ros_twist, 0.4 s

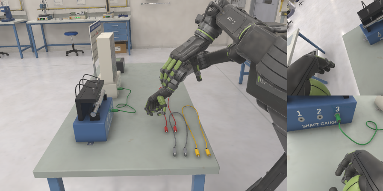R 454 -256 922, 17 50 -85, 70 -67 -25, 13, tips 17 27 106, 17 67 108, 6 44 75, -10 40 66, -21 40 59. L 427 -11 1188, 0 0 -100, -100 0 0, 96, tips 15 12 123, 21 -106 124, 4 -106 125, -13 -107 122, -28 -104 102. Base. Camera 670 632 1446, -17 -89 -41, -98 20 -3

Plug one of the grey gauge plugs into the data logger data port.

right_twist: {linear: {x: -0.060, y: 0.224, z: -0.012}, angular: {x: -0.05, y: -0.01, z: 0.70}}
right_gripper: {position: 0.012}
right_thumb: {thumb_x: 0.000, thumb_y: 0.000, thumb_z: 0.000}
right_index: {index_x: 0.000, index_y: 0.000, index_z: 0.000}
right_middle: {middle_x: 0.000, middle_y: 0.000, middle_z: 0.000}
right_ring: {ring_x: 0.000, ring_y: 0.000, ring_z: 0.000}
right_little: {little_x: 0.000, little_y: 0.000, little_z: 0.000}
left_twist: {linear: {x: 0.000, y: 0.000, z: 0.000}, angular: {x: 0.00, y: 0.00, z: 0.00}}
left_gripper: {position: 0.096}
left_thumb: {thumb_x: 0.000, thumb_y: 0.000, thumb_z: 0.000}
left_index: {index_x: 0.000, index_y: 0.000, index_z: 0.000}
left_middle: {middle_x: 0.000, middle_y: 0.000, middle_z: 0.000}
left_ring: {ring_x: 0.000, ring_y: 0.000, ring_z: 0.000}
left_little: {little_x: 0.000, little_y: 0.000, little_z: 0.000}
cmd_vel: {linear: {x: 0.000, y: 0.000}, angular: {z: 0.000}}
